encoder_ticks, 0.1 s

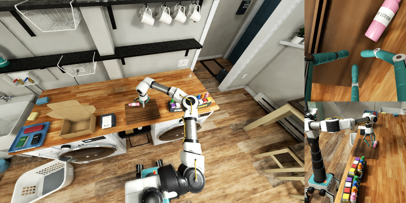R joints 106 22 -105 71 -83 79 -124, 661 -42 1091, 21 -1 -98, 97 -13 20, 30, tips 0 -22 199, 18 10 199, -19 11 199. Torso joints 419. Camera 59 -20 1935, 59 -10 -80, -18 -98 0
3259,2297,856,2859,1105,2949,636,30,0,-22,199,18,10,199,-19,11,199,419

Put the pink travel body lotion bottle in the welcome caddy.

3263,2243,852,2805,1112,2969,784,38,0,-25,200,22,13,199,-22,12,200,419
